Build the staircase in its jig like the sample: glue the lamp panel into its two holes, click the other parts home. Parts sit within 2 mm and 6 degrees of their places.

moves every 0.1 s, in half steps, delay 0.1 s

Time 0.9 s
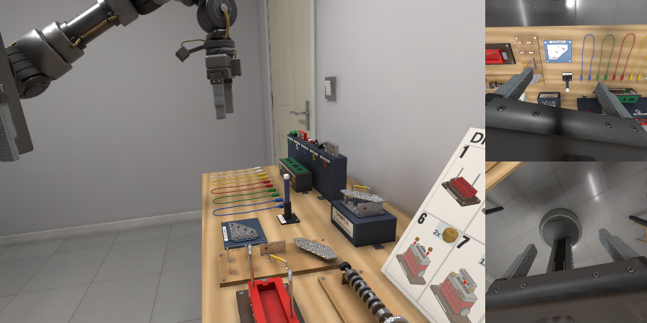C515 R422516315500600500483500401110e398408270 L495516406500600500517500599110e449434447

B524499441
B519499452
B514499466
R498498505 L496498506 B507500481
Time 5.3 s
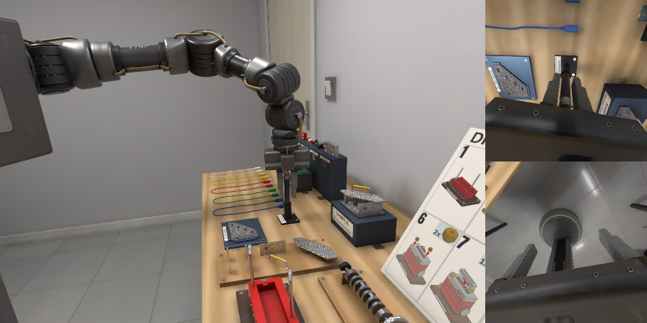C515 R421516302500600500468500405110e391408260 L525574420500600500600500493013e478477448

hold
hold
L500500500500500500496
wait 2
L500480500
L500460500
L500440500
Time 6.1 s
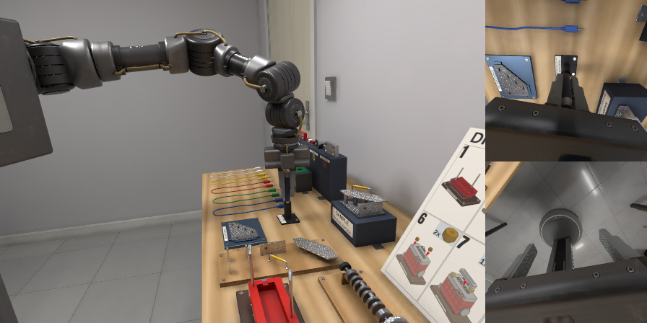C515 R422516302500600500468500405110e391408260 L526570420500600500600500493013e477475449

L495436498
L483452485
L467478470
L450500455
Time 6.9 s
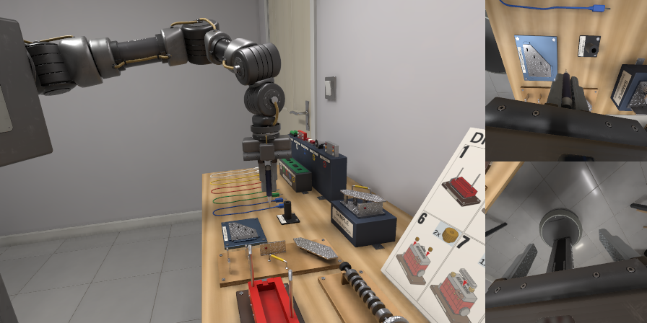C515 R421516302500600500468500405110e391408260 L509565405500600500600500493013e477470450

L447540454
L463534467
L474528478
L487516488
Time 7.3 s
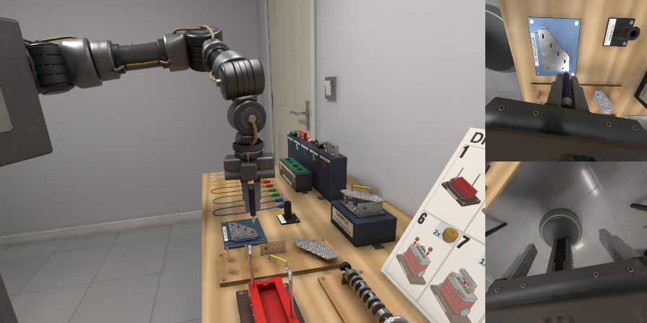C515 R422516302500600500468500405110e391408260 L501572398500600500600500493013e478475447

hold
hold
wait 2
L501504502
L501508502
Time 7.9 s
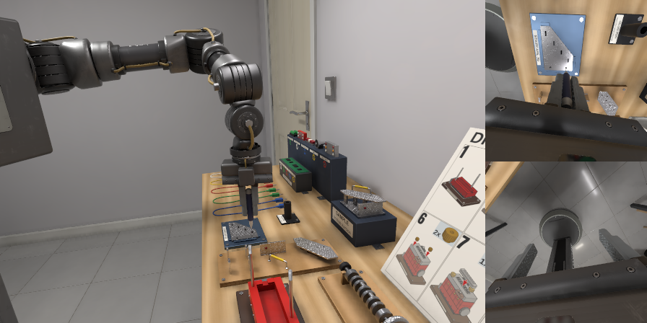C515 R421516302500600500468500405110e391408260 L500573397500600500600500493013e478476447

L500510500
L500510500
hold
hold
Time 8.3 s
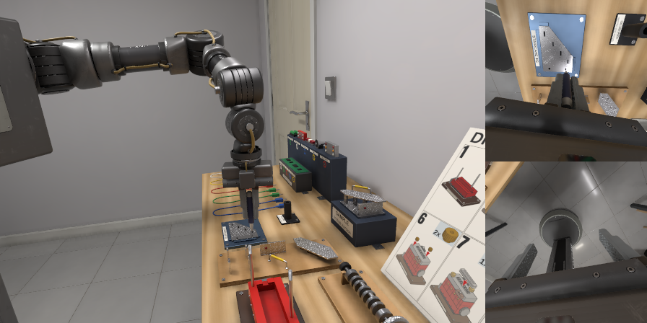C515 R421516302500600500468500405110e391408260 L500575397500600500600500493013e478477447

hold
L500490500
L497484499
L481484497
L466490496
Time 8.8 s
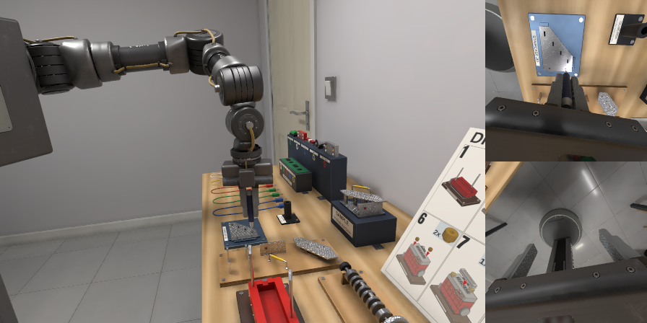C515 R421516302500600500468500405110e391408260 L500573397500600500600500493013e478476447

L457498495
L459504495e499498503
L473508496
L490508497
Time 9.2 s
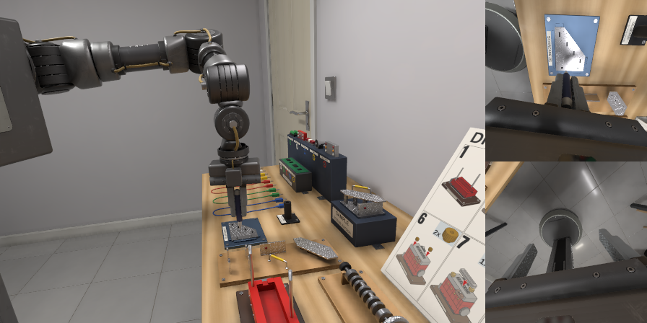C515 R421516302500600500468500405110e391408260 L492573396500600500600500493013e478476448

L497510499
L500510500
hold
L500502500
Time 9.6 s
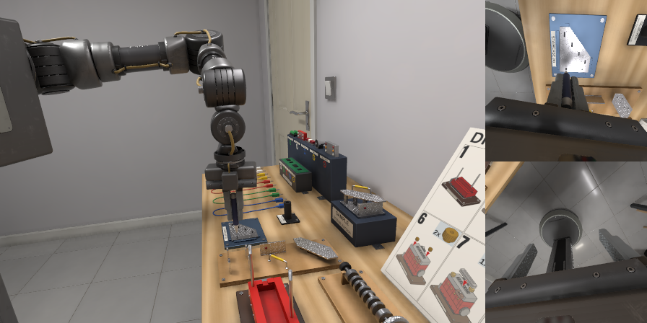C515 R422516302500600500468500405110e391408260 L491575396500600500600500493013e478477448

hold
hold
L500490500
L503478501
L512466508
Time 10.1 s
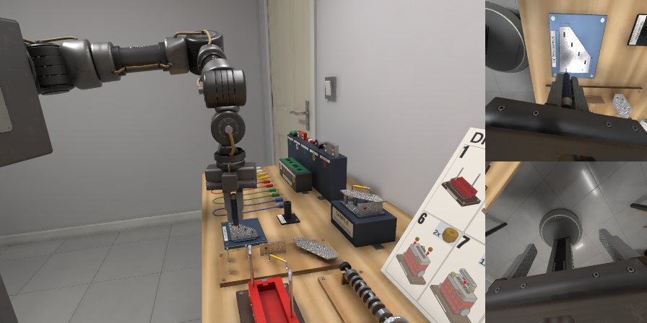C515 R422516302500600500468500405110e391408260 L491574396500600500600500493013e478476448

L524462518
L542456531
L557456540
L569464548
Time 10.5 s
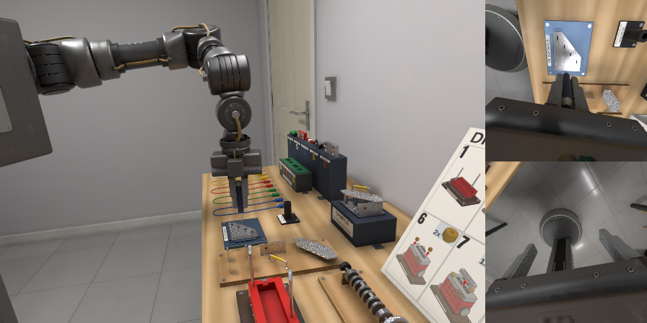C515 R421516302500600500468500405110e391408260 L497565400500600500600500493013e476471452

L574476552
L577484553e497486503
L577486553
L570486547
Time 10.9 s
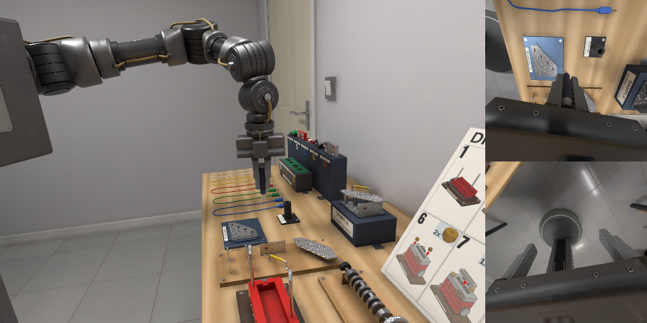C515 R421516302500600500468500405110e391408260 L513560412500600500600500493013e475468453

L562492542
L546504534
L530518521
L514544509
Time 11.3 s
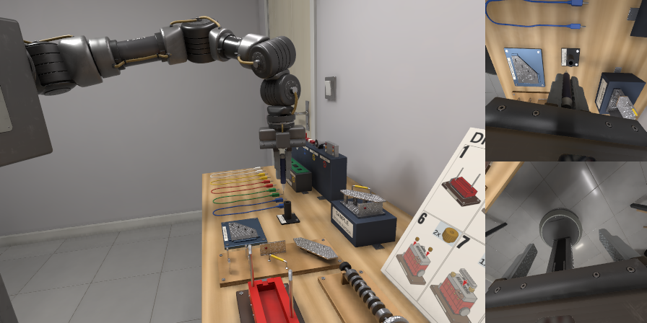C515 R421516302500600500468500405110e391408260 L524560420500600500600500493013e476469451

L503564503
L498564501
L500548500
L500524500
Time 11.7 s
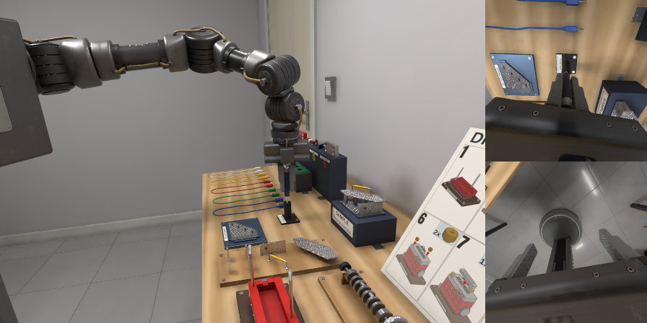C515 R422516302500600500468500405110e391408260 L525571420500600500600500493013e478477449

hold
hold
hold
L500500500
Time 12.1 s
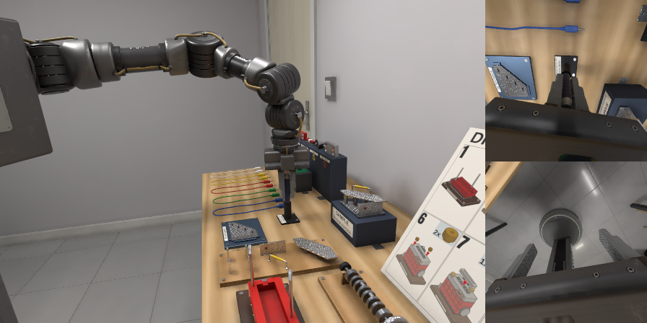C515 R421516302500600500468500405110e391408260 L525574420500600500600500493013e478478449

L500500500500500500521
hold
hold
hold
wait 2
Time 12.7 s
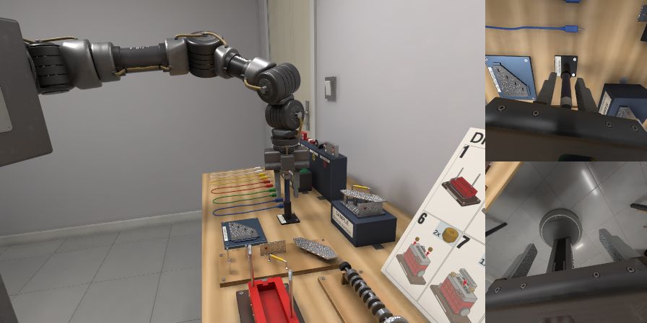C515 R421516302500600500468500405110e391408260 L525573420500600500600500493034e478478449

L499500487
L498500468
L492498454500510500492
L486496449500526500500e506486472
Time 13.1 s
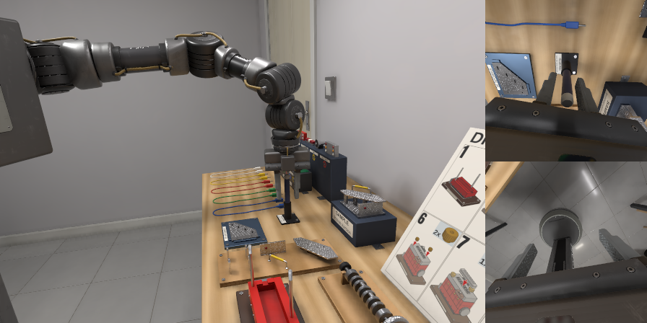C515 R421516302500600500468500405110e391408260 L525574416500600500600500493034e479478446

L481496445500546500500
L475498437500562500500
L470502430500572500500
L469508428500578500500
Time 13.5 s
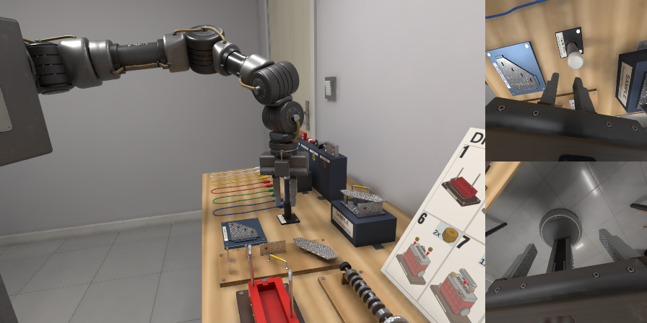C515 R421516302500600500468500405110e391408260 L521573404500600500591500458026e480475439

L470514430500580500500e506506461
L472516429498580501500
L474516433498578501500
L476514439500572500500
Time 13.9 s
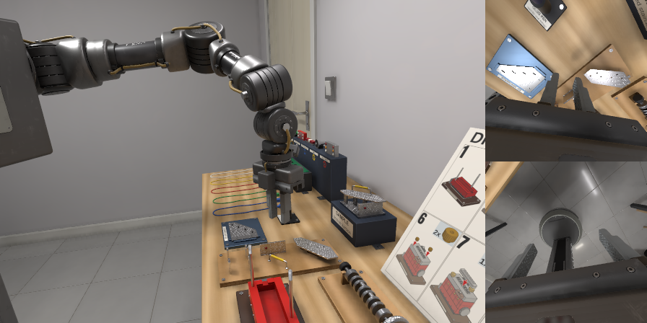C515 R421516302500600500468500405110e391408260 L515576389500600500554500416026e481475430

L478514451500560500500e502510462
L485510463500546500500e502516478
L491506478500530500500e501512487
L496504489500514500500e502504493
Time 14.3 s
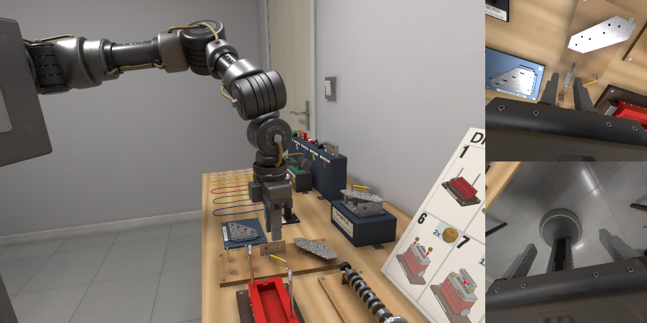C515 R421516302500600500468500405110e391408260 L511579380500600500517500401026e481478423

Le501496497
L498500501
hold
L501502502
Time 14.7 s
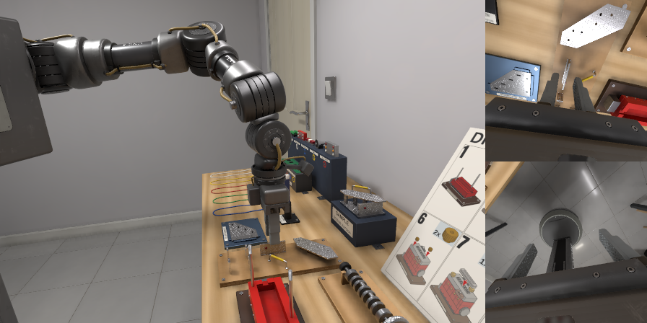C515 R421516302500600500468500405110e391408260 L511579379500600500513500401026e481477423

L501520502
L500538500
L498536501
L500522500500500500474
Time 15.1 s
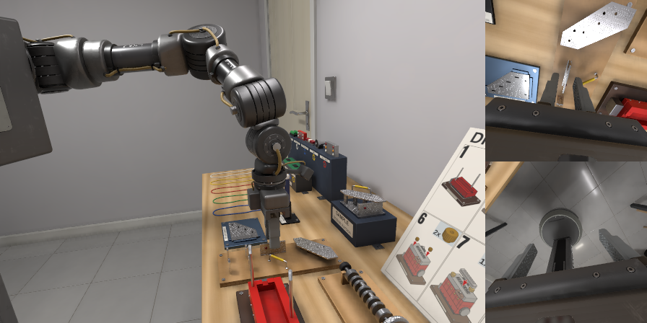C515 R421516302500600500468500405110e391408260 L511584379500600500513500401026e482481422

L500510500
hold
hold
hold
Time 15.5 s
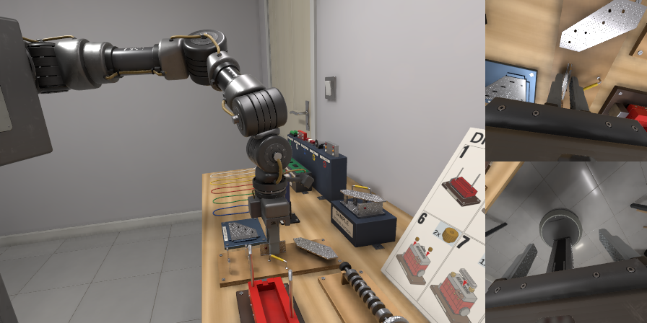C515 R421516302500600500468500405110e391408260 L511586379500600500513500401002e481482422

hold
hold
hold
L500488500
L496476501
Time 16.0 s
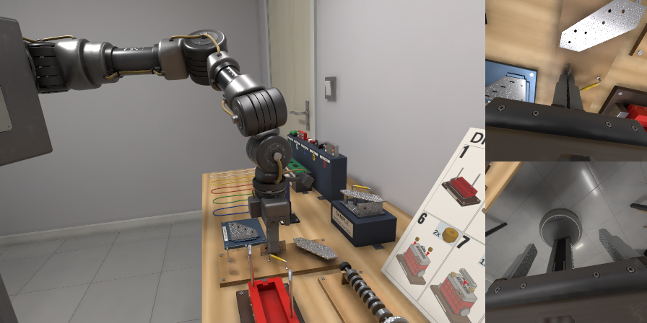C515 R421516302500600500468500405110e391408260 L511585379500600500513500401002e481482422

L486472514
L472478533
L458486551
L450492558
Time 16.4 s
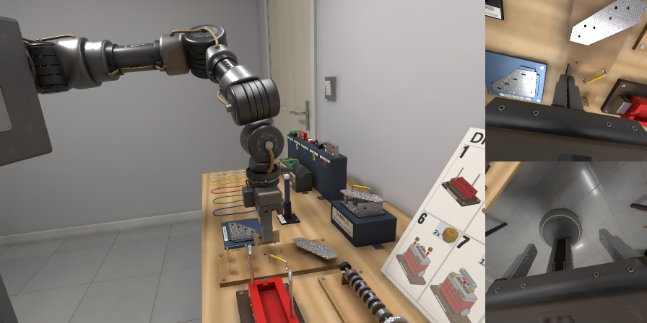C515 R421516302500600500468500405110e391408260 L506581385500600500513500401002e481478431

L452500558
L459506548
L468512534
L478512521e495504521
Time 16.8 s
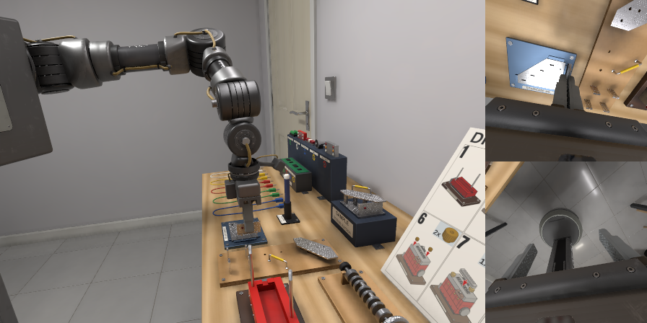C515 R421516302500600500468500405110e391408260 L497581395500600500513500401002e479478443

L489508511e498496507
Le500496504
L498500501
hold
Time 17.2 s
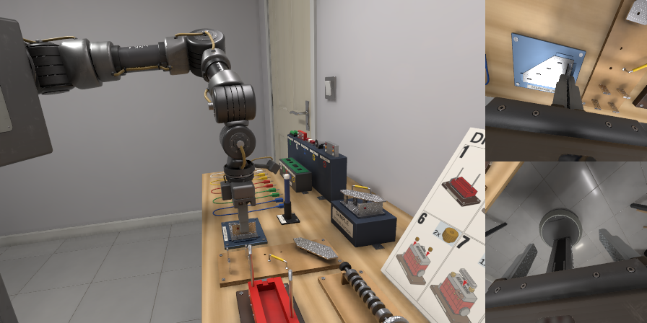C515 R421516302500600500468500405110e391408260 L495583397500600500513500401002e479478444

hold
L500504500
L500508500
L500516500
L500518500
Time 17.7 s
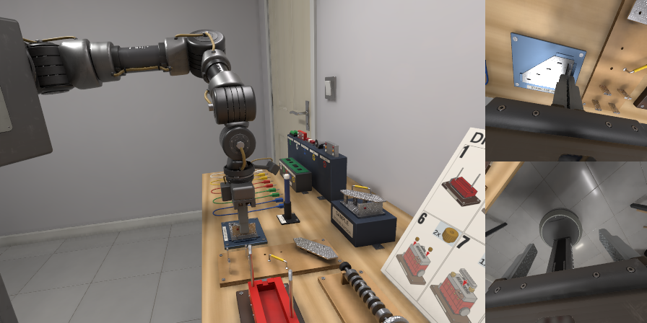C515 R421516302500600500468500405110e391408260 L495584397500600500513500401002e479479443

L500514500e501520504
L500508500e500514504
hold
hold
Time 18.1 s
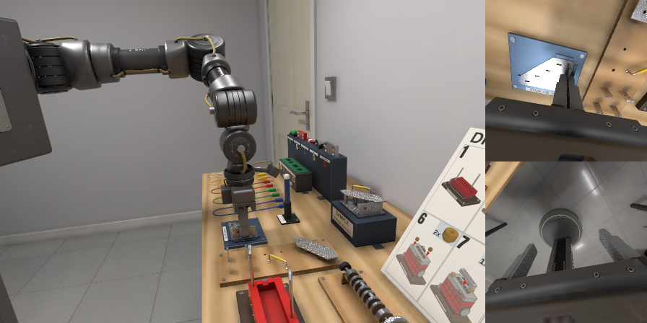C515 R421516302500600500468500405110e391408260 L495585397500600500513500401002e479480444

L500504500
L500502500500500500516
L500500500
hold
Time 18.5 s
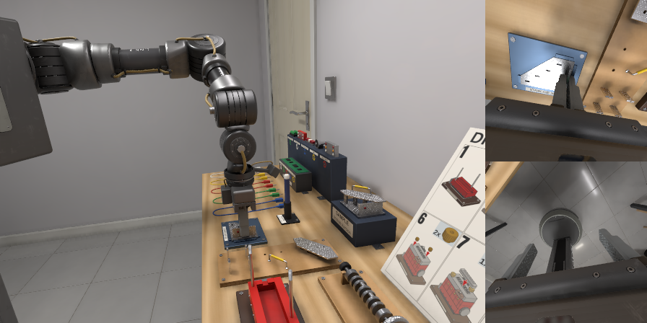C515 R421516302500600500468500405110e391408260 L495585397500600500513500401017e479481444

hold
L500494500
L500476500
L499458498500504500500
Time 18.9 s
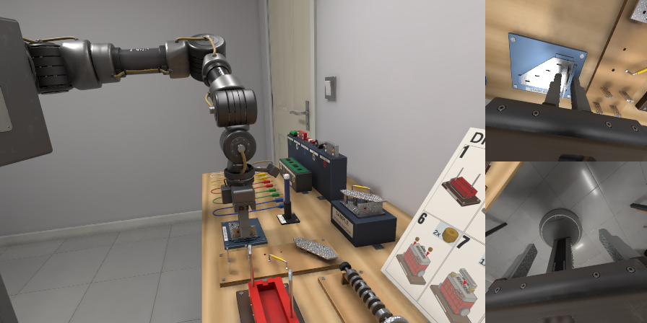C515 R421516302500600500468500405110e391408260 L496583397500600500513500401018e479479444

L501462491500520500500
L502480482500542500500
L502492471500562500500
L501494465500576500500e506480461
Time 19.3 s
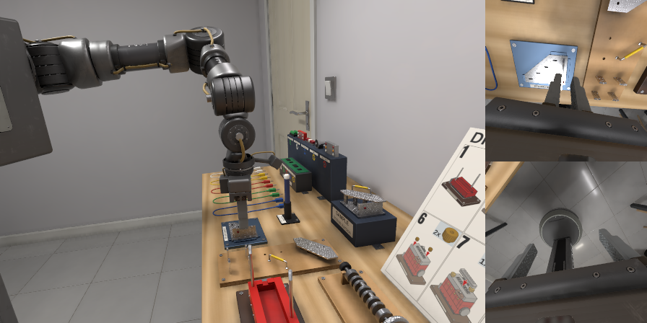C515 R421516302500600500468500405110e391408260 L496578393500600500487500401018e479475442

L502494461500586500500
L501496463500592500500
L501498463500594500500e505500468
L501504463498592501500e504504466
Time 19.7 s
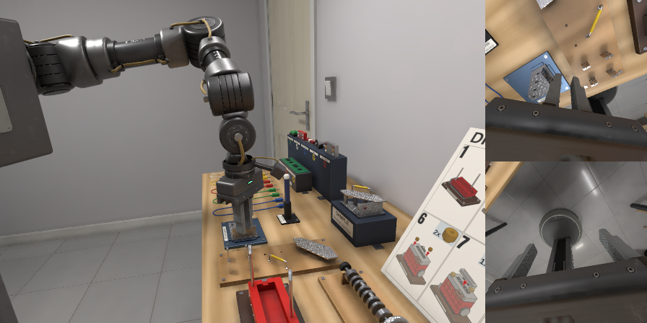C515 R421516302500600500468500405110e391408260 L496577386500600500430500429018e480472433

L501506465498586501500e503500464
L503506471500576500500
L499504477500562500500
L500504483500546500500e502514488
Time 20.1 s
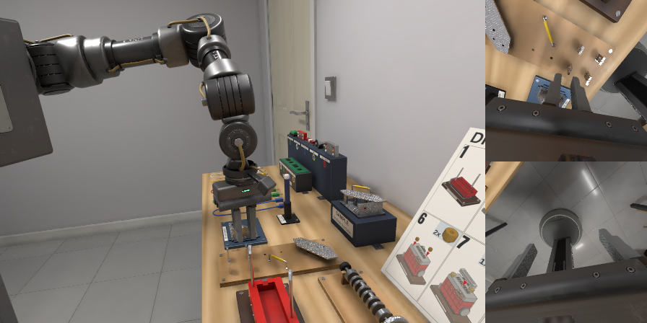C515 R422516302500600500468500405110e391408260 L496578379500600500403500476018e481472426

L500502494500526500500e501518504
L500502500
hold
hold
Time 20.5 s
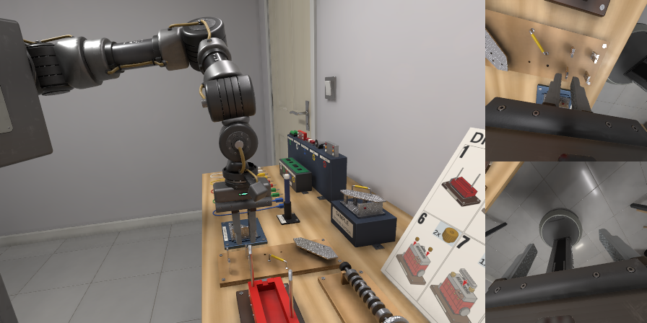C515 R422516302500600500468500405110e391408260 L496579378500600500401500487018e481474427

hold
L499518498
L500534500
L500532500
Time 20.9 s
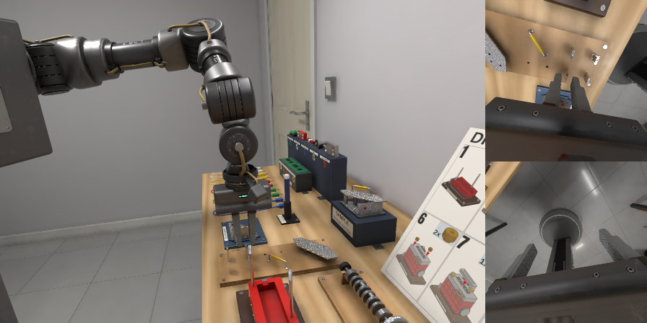C515 R421516302500600500468500405110e391408260 L496582378500600500401500487018e481477426

L500518500499500498482
L500508500
hold
L500500500
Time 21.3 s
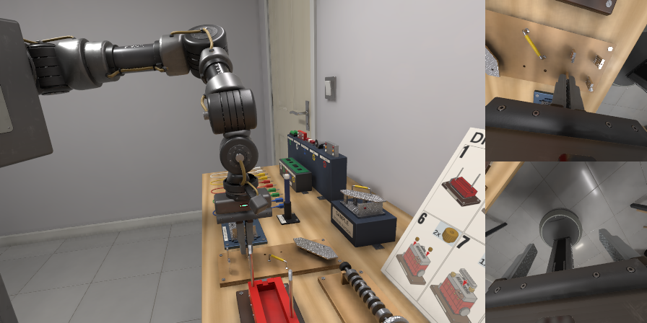C515 R421516302500600500468500405110e391408260 L496585378500600500401500487002e481479426

hold
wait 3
L500488500
L499474503
L502460516
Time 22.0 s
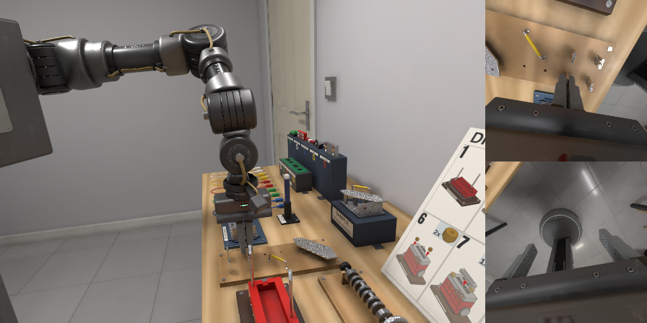C515 R422516302500600500468500405110e391408260 L496583378501600500401501487002e481477426

L505456535
L510458558
L512468579
L512484585
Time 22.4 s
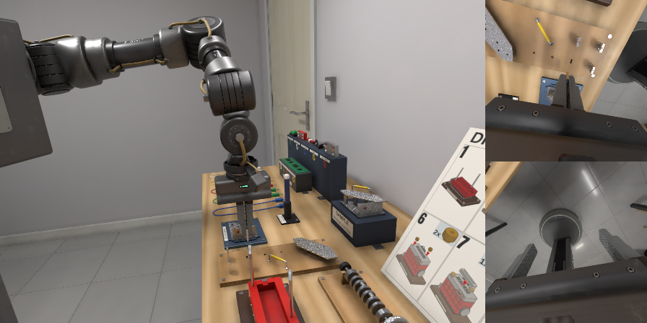C515 R421516302500600500468500405110e391408260 L498575387501600500401501487002e480471438

L510500575e487508570
L508514557501500502500e491520549
L506524536
L504536516
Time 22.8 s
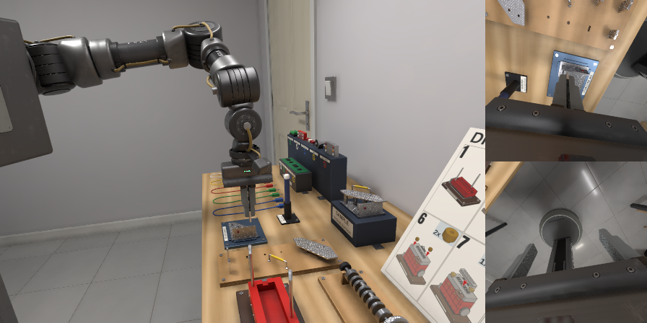C515 R421516302500600500468500405110e392407260 L500575401500600500401500487002e478473448

L501542504
L500528500
L500512500
hold
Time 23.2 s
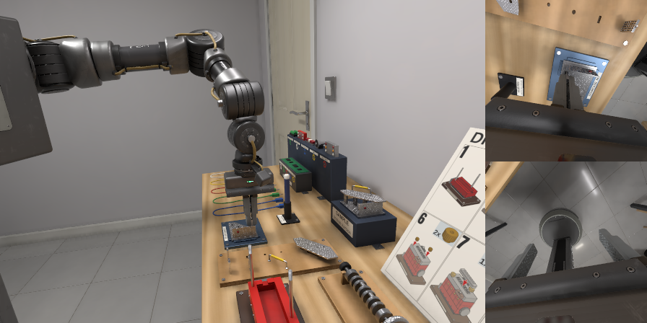C515 R422516302500600500468500405110e392407260 L500582402500600500401500487002e478477447

hold
hold
L499500498
L500504500
L500510500
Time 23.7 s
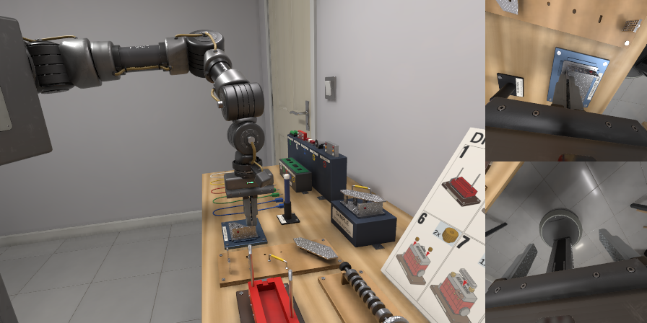C515 R421516302500600500468500405110e392407260 L500582402500600500401500487002e478478447

L500514500
L499514498
L500514500
hold
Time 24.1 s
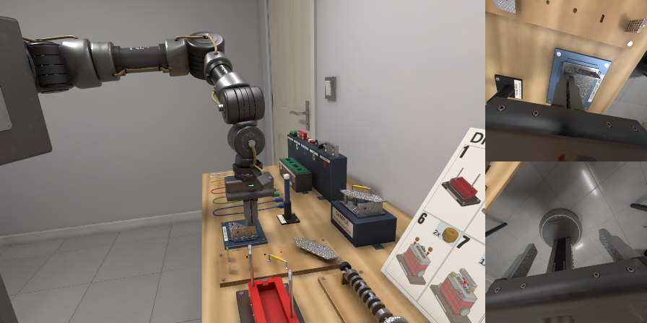C515 R421516302500600500468500405110e392407260 L500584402500600500401500487002e478479447

L500512500
hold
hold
L500506500
L500500500500500500516
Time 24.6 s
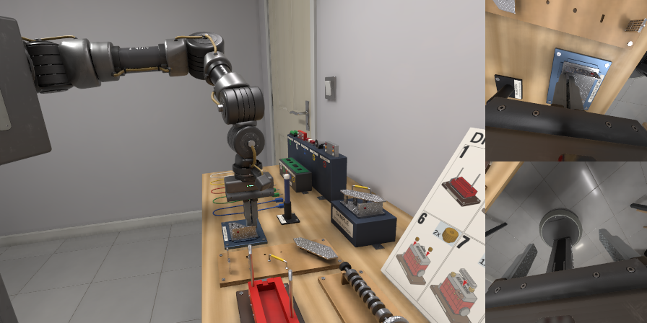C515 R421516302500600500468500405110e392407260 L500584402500600500401500487002e478479447

hold
hold
hold
L497494499
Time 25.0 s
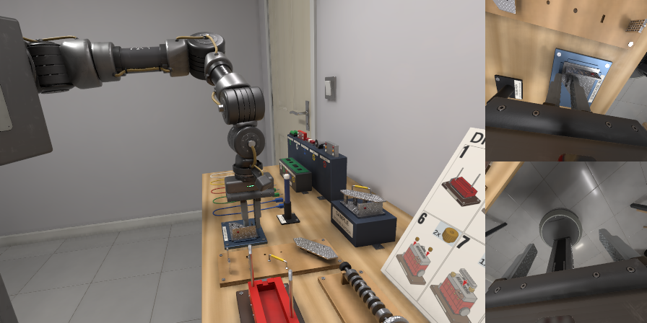C515 R422516302500600500468500405110e391407260 L500584402500600500401500487018e478479447

L499474498
L499456496
L489462478
L473480455
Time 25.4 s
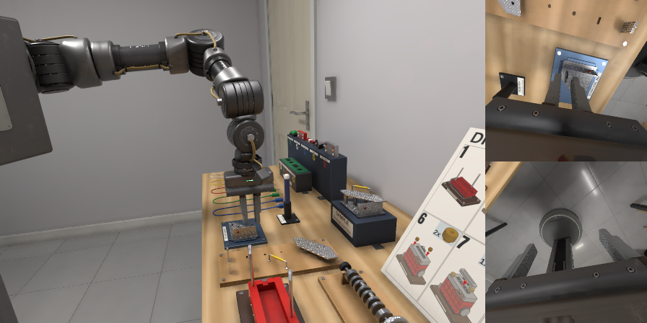C515 R422516302500600500468500405110e392407260 L500578402500600500401500487018e478475448

L462490431
L457496418
L458502420
L461506429e508504434
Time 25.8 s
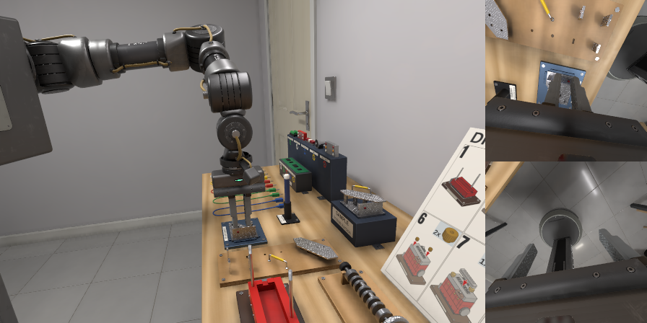C515 R421516302500600500468500405110e392407260 L492577387500600500401500487018e480475436

L471510447
L478510461
L487506479
hold
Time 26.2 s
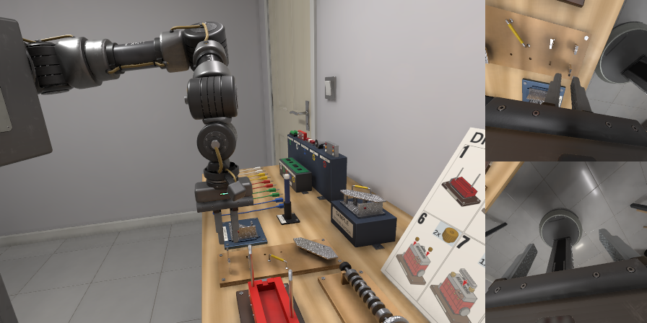C515 R421516302500600500468500405110e391408260 L487578377500600500401500487018e481476428

hold
hold
L501518502
L501534502
